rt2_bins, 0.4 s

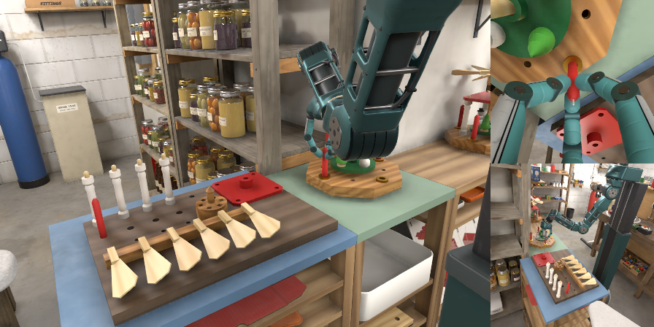R 506 -151 903, 1 2 -100, -51 86 2, 8, tips 0 -11 152, 11 6 152, -11 7 152. Base. Camera -216 317 1213, 88 -30 -36, -35 -94 -6

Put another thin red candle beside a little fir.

0 128 128 127 128 128 128 238 128 112 137 147 139 141 108 139 141 128 128 128
